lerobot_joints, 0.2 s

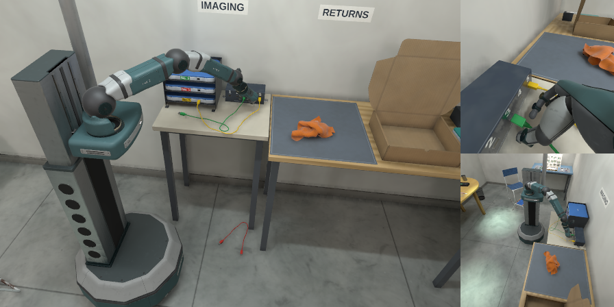R joints -46 72 52 22 63, 571 589 837, -23 53 -81, 95 -3 -30, 20, tips 20 6 124, 21 42 116, 6 40 64. Torso joints 649. Base. Camera 628 -952 1740, -7 77 -64, 99 11 2
{"j1.pos": -46.4, "j2.pos": 72.3, "j3.pos": 51.7, "j4.pos": 21.9, "j5.pos": 63.3, "grip.pos": 21, "thumb_x.pos": 20.1, "thumb_y.pos": 5.6, "thumb_z.pos": 124.3, "index_x.pos": 20.6, "index_y.pos": 41.7, "index_z.pos": 116.2, "middle_x.pos": 5.7, "middle_y.pos": 40.0, "middle_z.pos": 64.0, "t1.pos": 649.1, "forward.pos": 0.0, "left.pos": 0.0, "turn_left.pos": 0.0}

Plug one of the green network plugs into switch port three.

{"j1.pos": -46.2, "j2.pos": 71.3, "j3.pos": 54.0, "j4.pos": 20.8, "j5.pos": 63.1, "grip.pos": 21, "thumb_x.pos": 20.5, "thumb_y.pos": 5.9, "thumb_z.pos": 125.2, "index_x.pos": 20.5, "index_y.pos": 41.6, "index_z.pos": 116.2, "middle_x.pos": 5.6, "middle_y.pos": 40.7, "middle_z.pos": 64.3, "t1.pos": 649.1, "forward.pos": 0.0, "left.pos": 0.0, "turn_left.pos": 0.0}
